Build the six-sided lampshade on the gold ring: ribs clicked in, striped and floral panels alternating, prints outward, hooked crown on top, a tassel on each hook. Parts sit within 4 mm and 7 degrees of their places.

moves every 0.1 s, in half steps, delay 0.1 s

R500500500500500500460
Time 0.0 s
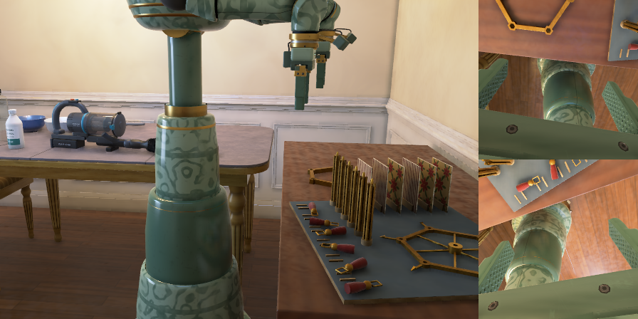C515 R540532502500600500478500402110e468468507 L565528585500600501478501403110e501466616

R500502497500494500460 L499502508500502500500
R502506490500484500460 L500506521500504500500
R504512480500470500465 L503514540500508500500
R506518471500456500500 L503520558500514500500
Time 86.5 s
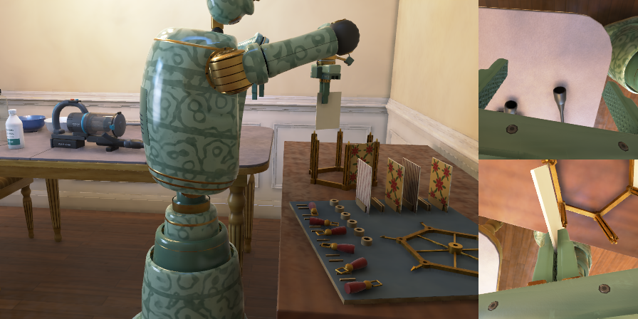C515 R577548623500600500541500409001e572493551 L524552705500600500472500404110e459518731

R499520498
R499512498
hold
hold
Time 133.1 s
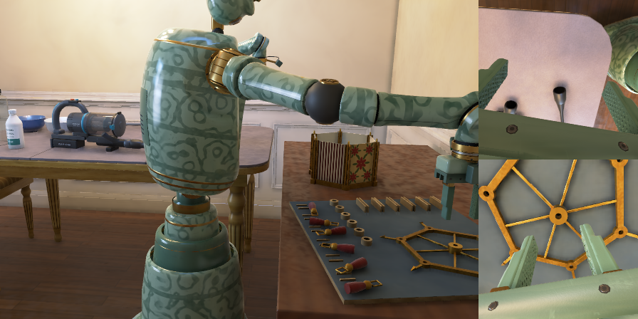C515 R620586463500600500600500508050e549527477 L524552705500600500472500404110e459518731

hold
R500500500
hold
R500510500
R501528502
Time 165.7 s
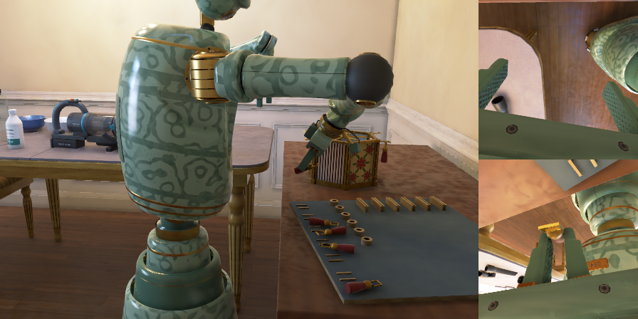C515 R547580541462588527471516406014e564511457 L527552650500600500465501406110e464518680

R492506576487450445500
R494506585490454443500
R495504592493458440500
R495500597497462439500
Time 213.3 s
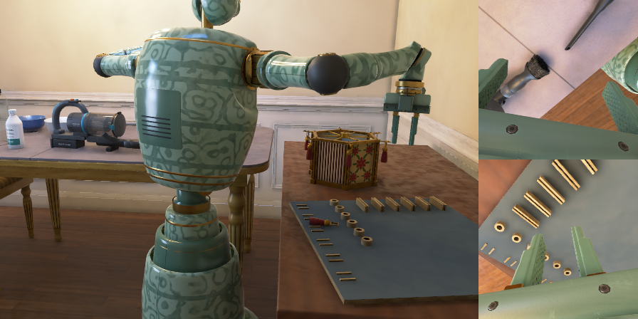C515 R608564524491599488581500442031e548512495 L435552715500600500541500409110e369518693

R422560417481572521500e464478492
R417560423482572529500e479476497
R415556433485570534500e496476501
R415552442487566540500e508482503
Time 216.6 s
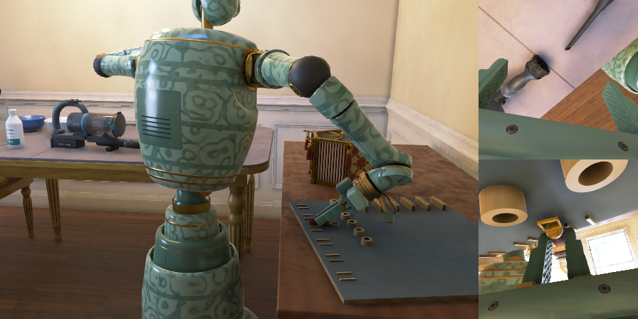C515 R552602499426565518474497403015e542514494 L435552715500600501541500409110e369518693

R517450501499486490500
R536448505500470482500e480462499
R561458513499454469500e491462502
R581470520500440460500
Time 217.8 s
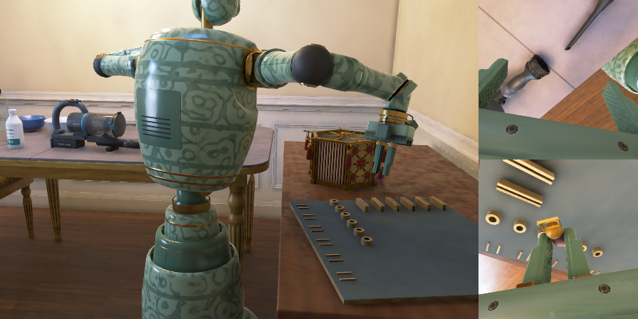C515 R600576522487597481581500441015e548512495 L435552716500600500541500409110e369518693

R581456596519424491500e569524525
R576456603517422496500e580522534
R571460606513422499500e585516543
R565464608511422501500e588510553
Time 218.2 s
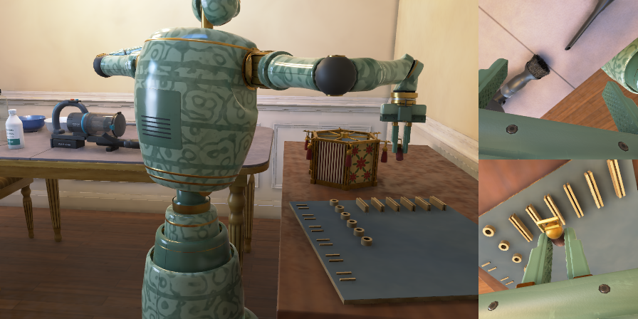C515 R618566543500600491600500496015e565516503 L435552716500600501541500409110e369518693

R560468612508420501500e589506563
R554470614507420502500e586498571
R546476619505420503500
R538482623505422503500
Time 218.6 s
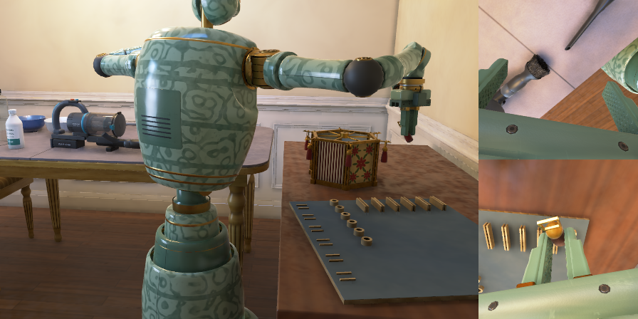C515 R630560568501600497585501553015e584515518 L435552715500600501541500409110e369518693

R531486627504422502500
R521492628505422503500
R509498630504422505500
R499504630502422506500e545490607
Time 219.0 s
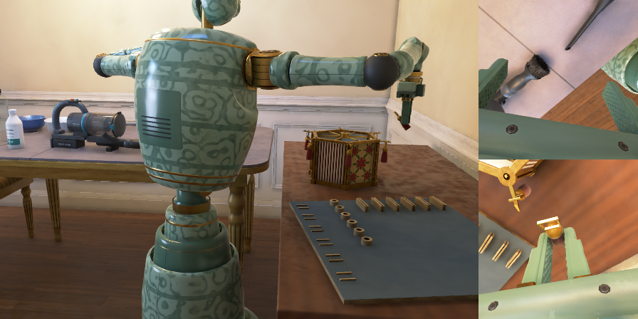C515 R636557595499600500541500591015e597513539 L435552715500600501541500409110e369518693

R485512629502422509500e536490609
R474516626502422511500
R460522619499424514500
R450528613496424517500
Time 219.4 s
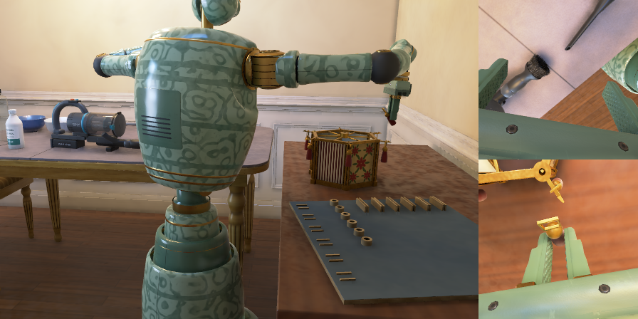C515 R632559623491600498483500599015e604512563 L435552716500600501541500409110e369518693

R440534602492424518500
R430538590489424520500
R424542577483424520500e479514613
R422544563479426518500e471512613
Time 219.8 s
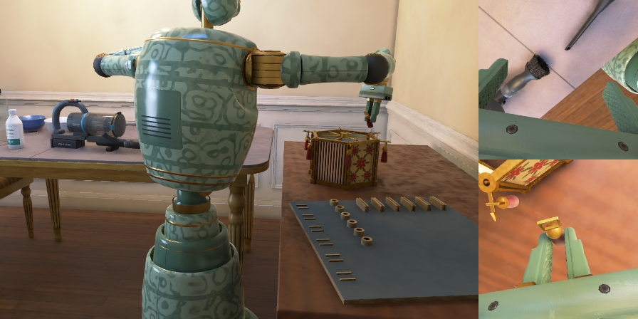C515 R619567644482597483432500574015e602516589 L435552716500600501541500409110e369518693

R423546548475428517500
R425546533471430515500
R435542517469438511500
R448534501473450508500e468506554
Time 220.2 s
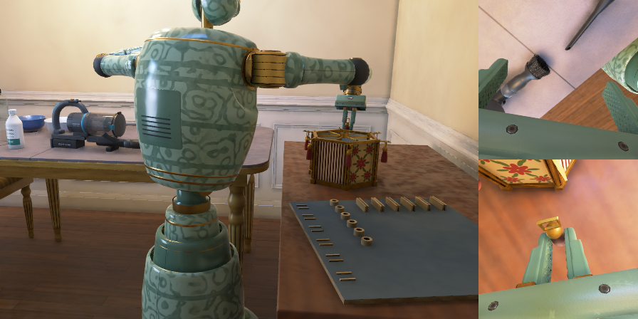C515 R602577654487588455404501528015e593520610 L435552716500600501541500409110e369518693

R467520481485470505500e493490514
R484506466496490501500
R495500473
hold
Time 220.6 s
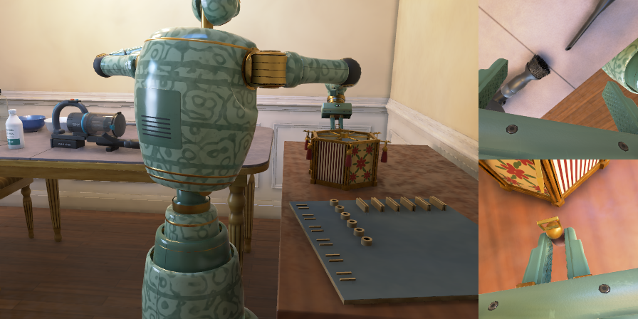C515 R596581650495583444400501510015e593519609 L435552716500600501541500409110e369518693

R500498500
hold
R500498497
R499500490
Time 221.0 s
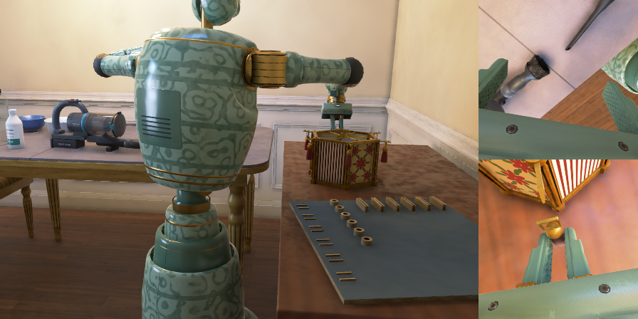C515 R596580649495583444401500510015e593518609 L435552716500600500541500409110e369518693

R498500483498502501500
R497500476
R496500471
R497500469
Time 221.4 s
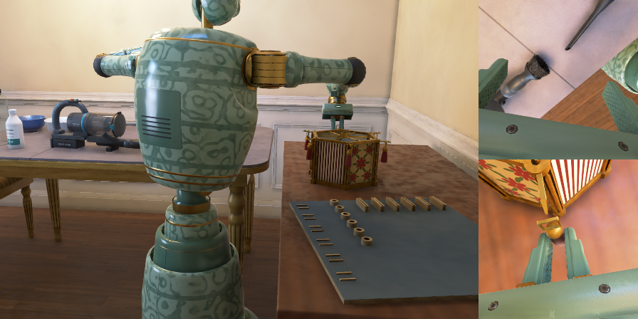C515 R596581645494583444401500511015e596518605 L435552716500600500541500409110e369518693

R496502471
R497506481
R499508490
R499504496
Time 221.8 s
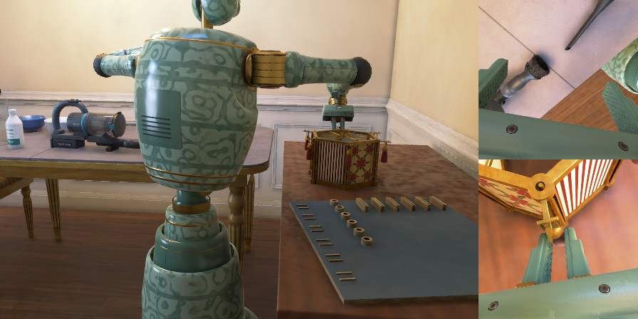C515 R595582640494583444401500511015e598518601 L435552716500600500541500409110e369518693

hold
hold
hold
R500500500500500500515
hold
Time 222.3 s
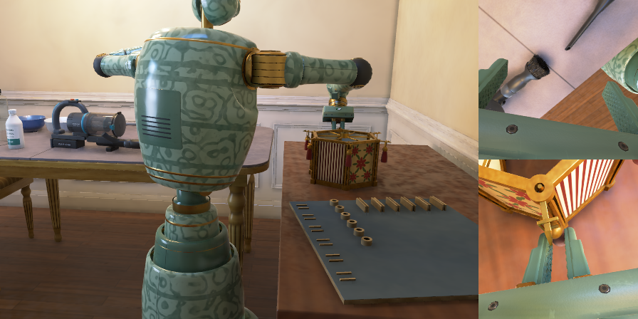C515 R595582640494583444401500511017e598519601 L435552716500600500541500409110e369518693

hold
hold
R500494506
R502486517
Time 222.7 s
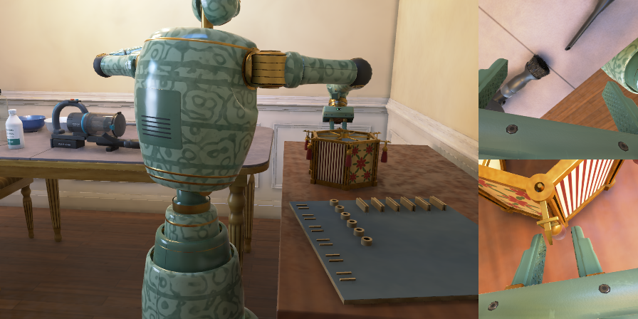C515 R595582641494583444401500511030e597518601 L435552716500600500541500409110e369518693

R505472536
R505458554
R508444552511508498500e484454530
R512434532532524494500
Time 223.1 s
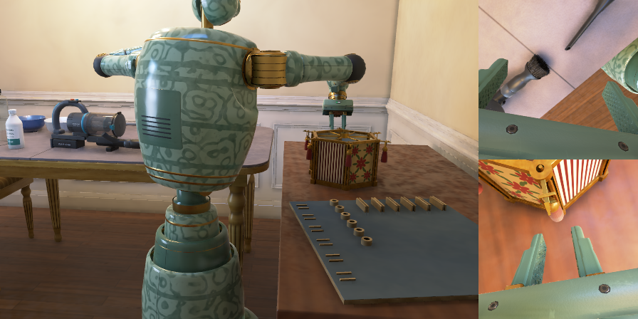C515 R596574651493584446401500513030e594512609 L435552716500600500541500409110e369518693

R519426510546538489500
R527422498551542485500
R536434495548542482500
R539458496542538482500
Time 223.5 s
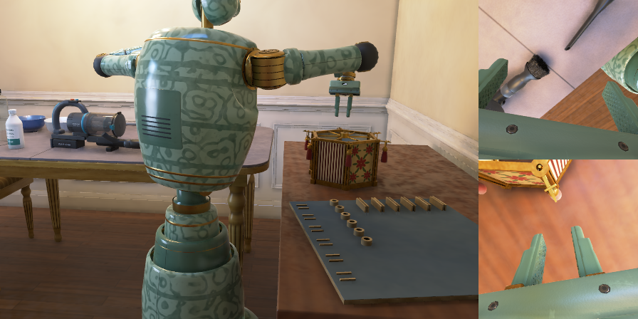C515 R602558652492598482409500542030e601505589 L435552715500600500541500409110e369518693

R536484495531530484500
R527502495521520487500
R516508497512510492500
hold
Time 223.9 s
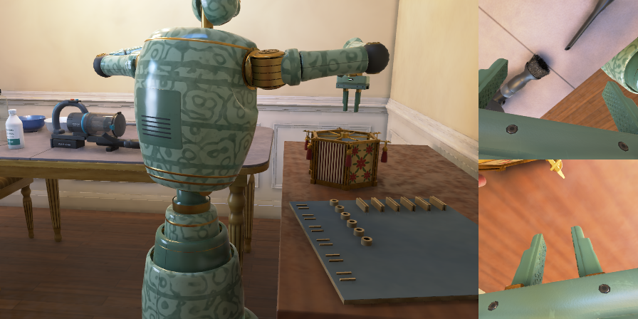C515 R608557651500600500417500556030e603507579 L435552716500600500541500409110e369518693

hold
R499500498
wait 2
B500500499
R500500500500502500500 B500501490
